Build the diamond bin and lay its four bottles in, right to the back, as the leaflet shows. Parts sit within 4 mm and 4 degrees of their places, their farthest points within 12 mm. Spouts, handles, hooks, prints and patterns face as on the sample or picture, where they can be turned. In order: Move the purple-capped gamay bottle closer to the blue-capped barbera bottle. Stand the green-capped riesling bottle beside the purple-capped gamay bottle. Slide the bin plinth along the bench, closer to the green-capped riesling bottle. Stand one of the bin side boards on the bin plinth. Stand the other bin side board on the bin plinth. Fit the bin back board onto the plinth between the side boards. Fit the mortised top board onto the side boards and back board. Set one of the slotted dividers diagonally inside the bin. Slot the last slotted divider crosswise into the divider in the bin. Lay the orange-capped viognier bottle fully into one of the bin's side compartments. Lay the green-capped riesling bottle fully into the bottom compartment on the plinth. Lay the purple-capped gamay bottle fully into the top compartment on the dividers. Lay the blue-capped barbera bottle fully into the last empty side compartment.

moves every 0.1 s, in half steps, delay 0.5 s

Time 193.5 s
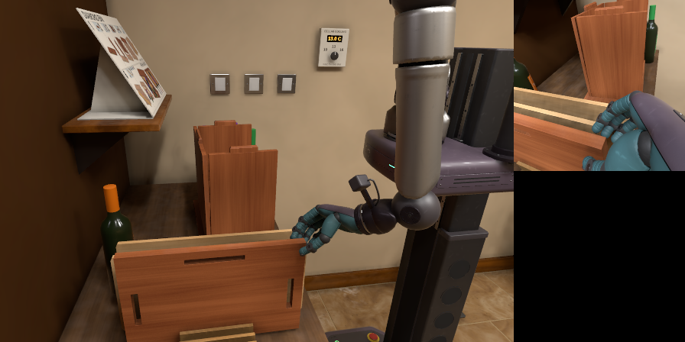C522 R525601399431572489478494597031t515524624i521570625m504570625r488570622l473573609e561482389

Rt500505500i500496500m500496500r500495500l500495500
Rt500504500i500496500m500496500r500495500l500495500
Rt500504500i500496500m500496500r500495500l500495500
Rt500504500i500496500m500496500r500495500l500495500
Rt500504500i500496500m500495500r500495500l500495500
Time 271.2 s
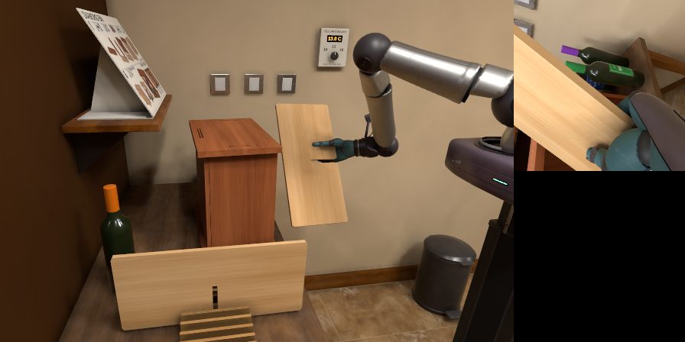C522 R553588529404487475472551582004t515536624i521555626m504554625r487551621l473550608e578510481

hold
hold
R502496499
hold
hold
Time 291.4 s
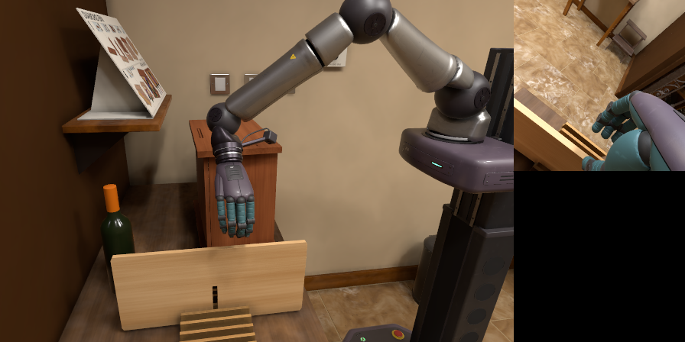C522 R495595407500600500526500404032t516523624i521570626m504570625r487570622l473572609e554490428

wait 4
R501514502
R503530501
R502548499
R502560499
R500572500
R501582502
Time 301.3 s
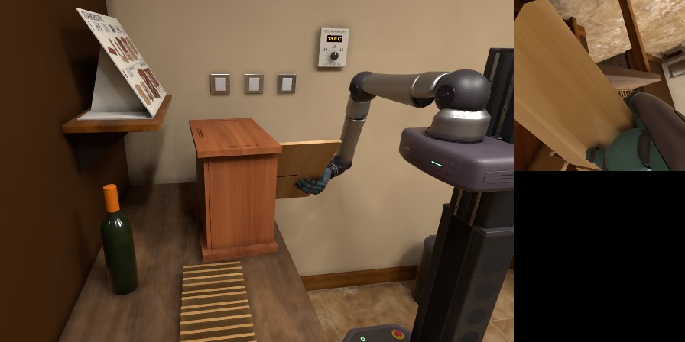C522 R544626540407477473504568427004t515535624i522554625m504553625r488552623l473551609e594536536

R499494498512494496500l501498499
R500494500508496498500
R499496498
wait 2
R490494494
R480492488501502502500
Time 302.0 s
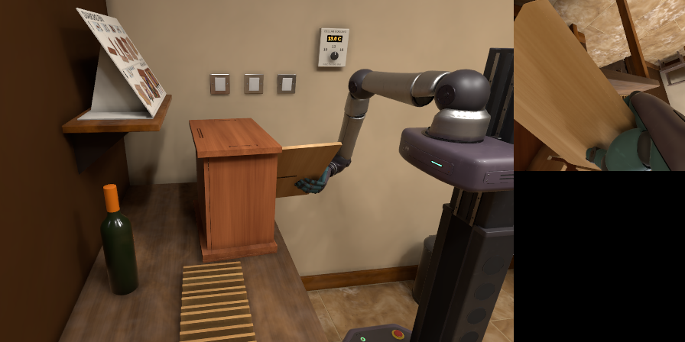C522 R544626540407480469508572431004t515535624i522554625m504553625r488552623l473551610e592534535

R471490483
R468492483e489484497
R468492485
R466494486
R467500492499496503500
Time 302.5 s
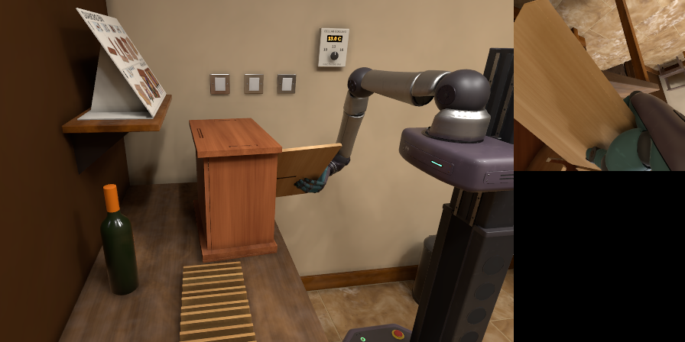C522 R543626539407481468508574433004t515535624i522554625m504553625r488552623l473550609e591533535

R469506496498494505500
R471510501497492508500
R475508504497494508500
R483504502
R491500500497498504500
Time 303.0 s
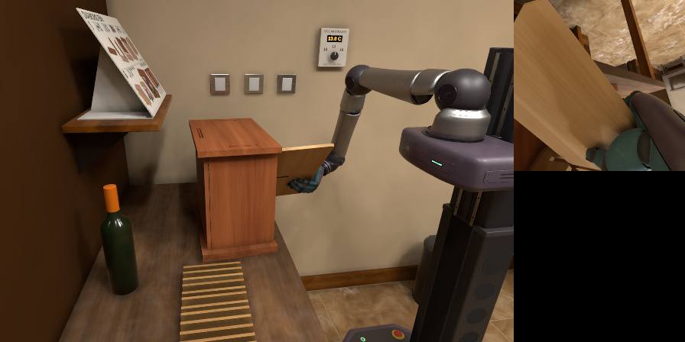C522 R536625537407481468507574434004t515535624i522554625m504553625r488552623l474550609e589531534

Rt503543475m500492496r501490494l500499500
hold
hold
R487494493
R475494491500500500500
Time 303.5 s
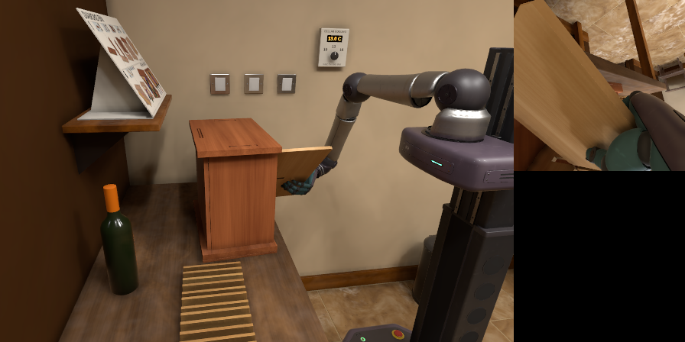C522 R531627537409477464507574434004t515535624i522554625m504553625r488551622l474550609e587537533

R461494486
R453494484
R454494485500502500500i497474485m501493497r501492496l500500499
R459492485
R470490486
R480490488
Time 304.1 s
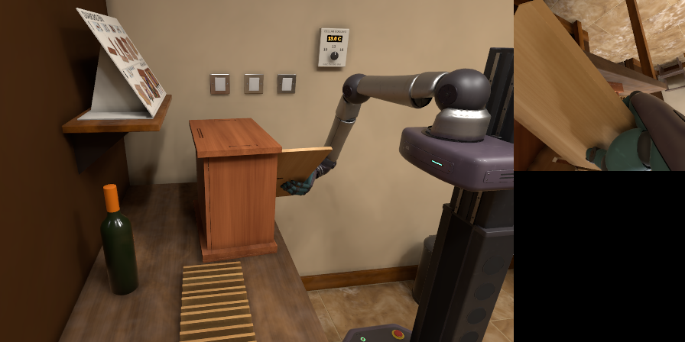C522 R530627537409477464507574433004t515535624i522554625m503553625r488551622l473550609e587538533

hold
hold
hold
hold
R505490493499502498500
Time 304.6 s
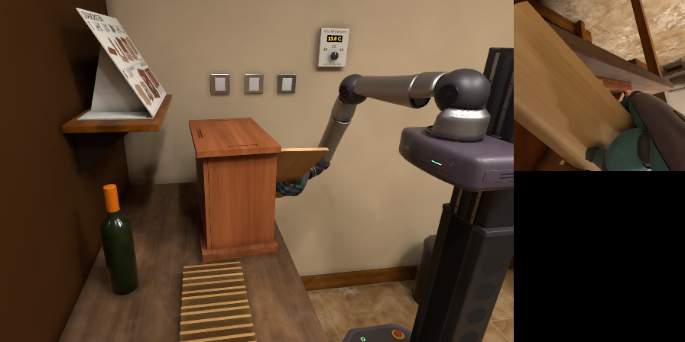C522 R523628536409478465507575434003t516535624i522554625m504553625r487551621l473550608e583538531

R518490495499506498500
R528490497500508496500
R532490497501510493500
R533490499503510492500
R529490499503508492500
R521492498502506495500
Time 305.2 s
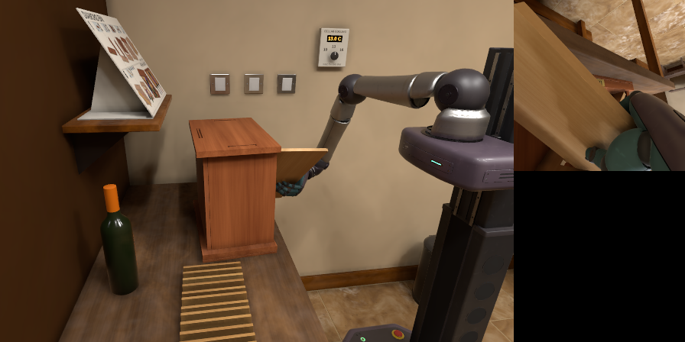C522 R522628536409478465507575434004t516535624i522554625m504553625r487551621l473550608e583538531

Ri497473485r502492496l499500500
hold
hold
R505500506500498500500
R505502509
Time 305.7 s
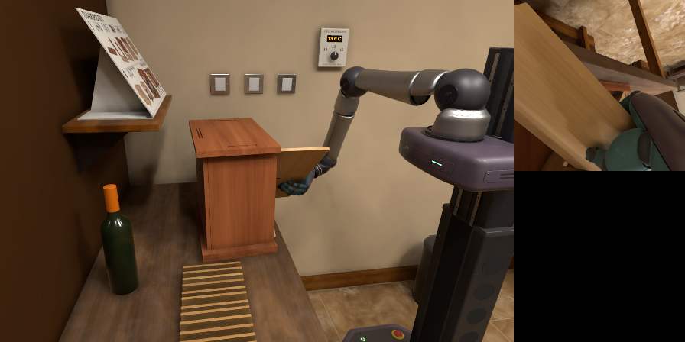C522 R527627535406483471507576435004t516535624i522554625m504553625r487551621l473550608e584532532

R505502509
hold
hold
R505498502500500500500
hold
Rt502543475i497472484l501499500
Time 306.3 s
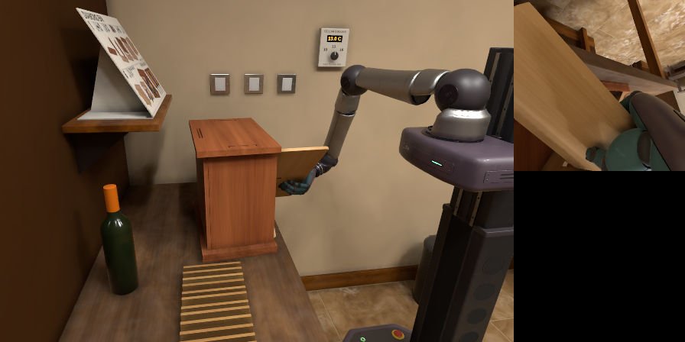C522 R528626536406483471507576435004t515535624i521554625m504553625r487551621l472550609e584531532

R501498502
R493496499
R479496495e496496500
R466496491
R455496487502502499500
R457494486r501493497l500499500
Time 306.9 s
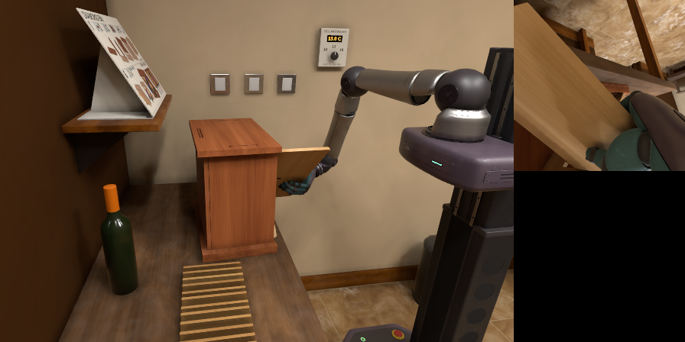C522 R528627536406484470507576435004t515535624i521554625m504553625r487551621l473550609e584532532

R463494490
R475494491
R483496493
hold
hold
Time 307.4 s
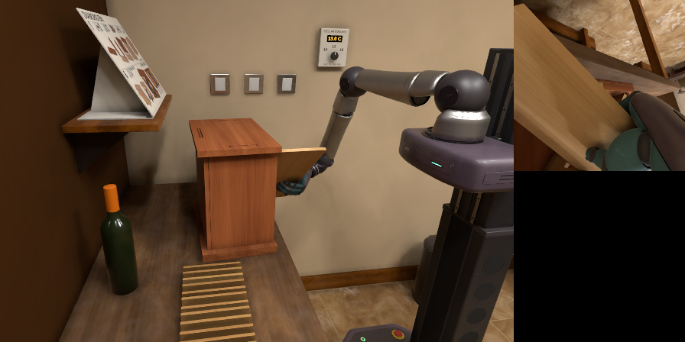C522 R523627536406484471507576436004t515535624i522554625m504553625r487551621l473550609e582532531

hold
R504494495499502498500
R514494497501504497500
R521494498502506495500
R524494499502508495500
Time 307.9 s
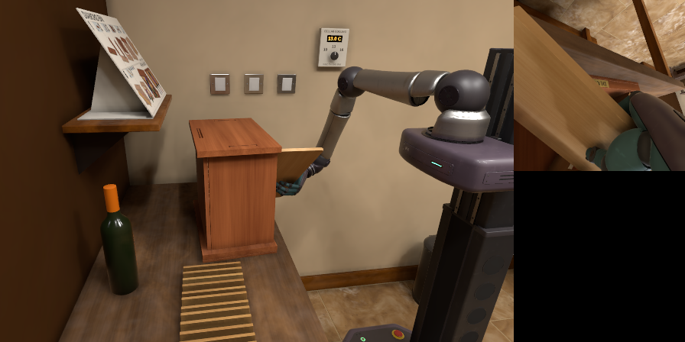C522 R520627535406484471507576436004t515535624i521554625m504553625r487551621l473549609e581532530

R520494499
hold
hold
hold
hold
R487500497
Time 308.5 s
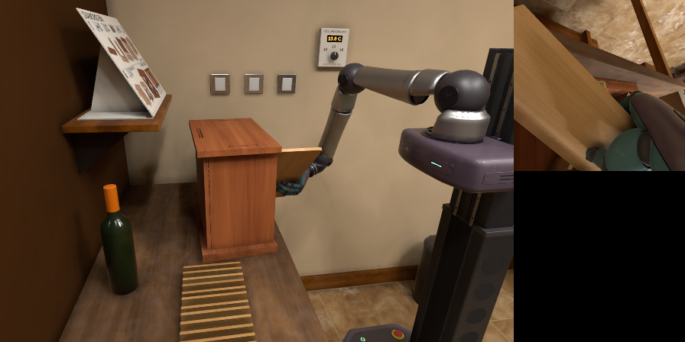C522 R522627535404487473507577436004t515535624i521554625m504553625r487551621l473550609e582529530

R469500493t501543476l499500500
R447500489
R434498485501498502500
R430498482
R437496483
R451496485
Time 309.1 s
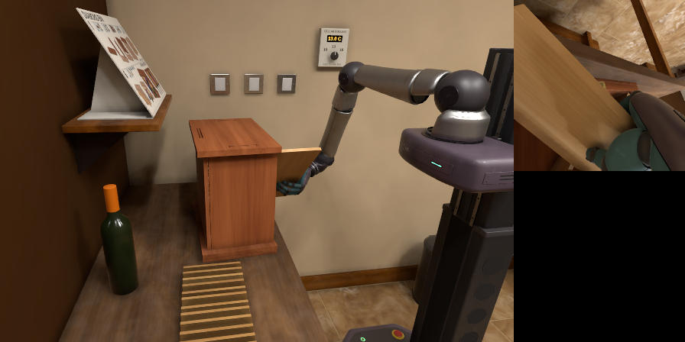C522 R523627535404488474507577436004t515535624i521554625m504553625r487551621l473550609e582528530

R464498487t507545473i498476487m501489494r501495498l501500500
hold
hold
hold
R492498493
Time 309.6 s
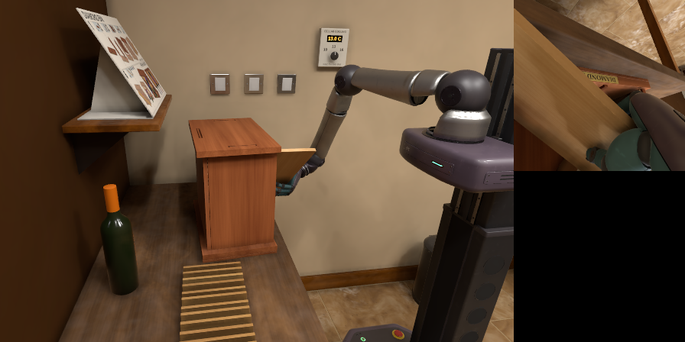C522 R513627534404487474507577437004t515535624i521554625m504553625r487551621l472550609e578531528

R497498495499500498500
R510496497500502496500
R519496497499504494500
R526496498501506493500t505544474r502494497e510476506
R526496498501504493500
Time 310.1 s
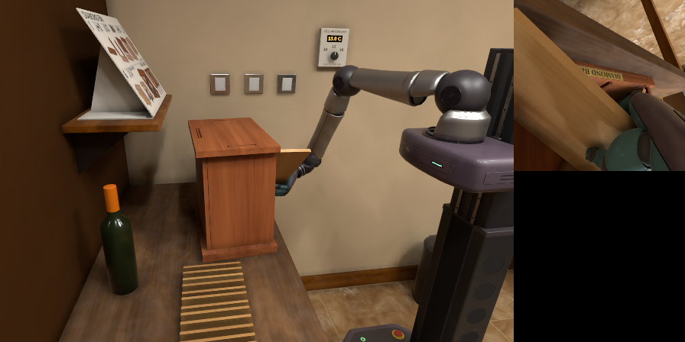C522 R510627533404487474507577437003t515535624i520554625m504553625r487551621l473550609e576531527

hold
hold
hold
R504498500
hold
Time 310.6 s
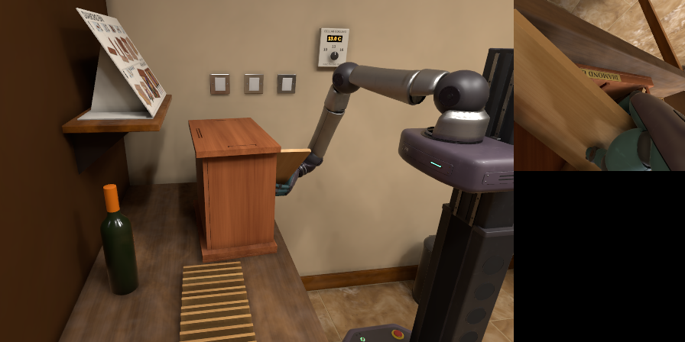C522 R512627532404490476508577437003t516536624i521554625m504553625r488552621l473550609e576528527

hold
R506496503501500497500
R507496505502500495500
R507496505
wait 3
R490496498499500498500
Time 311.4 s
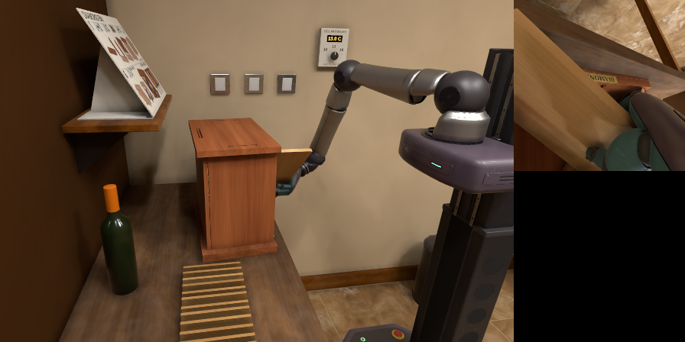C522 R513627533403492476509578437003t516536624i521555625m504554625r488552621l473550609e577527527

R478496496
R465496493501500497500
R460496492501500497500
R467496492
R479496495499500498500
Rt505543475m501488493l501499499
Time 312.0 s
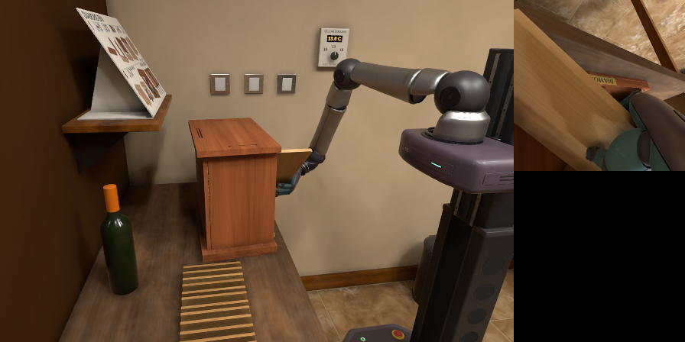C522 R514627533403494476511578438003t515536624i521555625m504554625r488552621l472551609e577526527

hold
hold
hold
R486496494
R470496491
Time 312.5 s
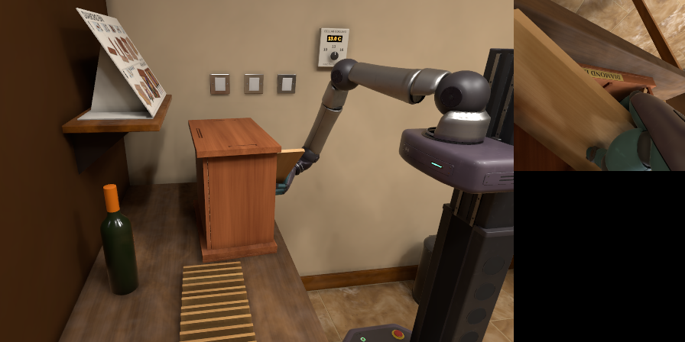C522 R508627532403496475512578439003t515536624i520555625m504554625r488552621l472551609e574526525

R452496486
R439496482
R428496479
R428496479499500498500
R434496480
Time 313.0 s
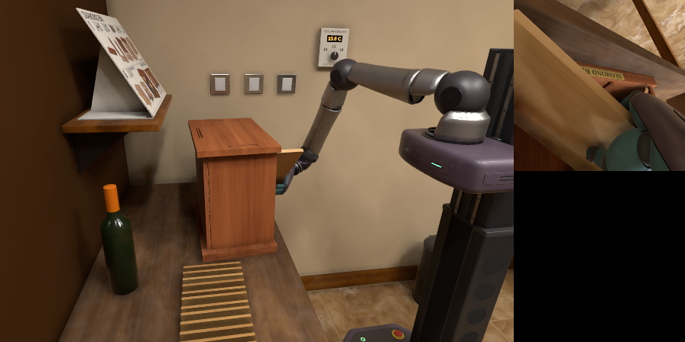C522 R507627532403496475512578439003t515536624i520555625m503554625r488552621l473551609e573526525

R442496483
R450496485
R458496488
R470496491
R480496492
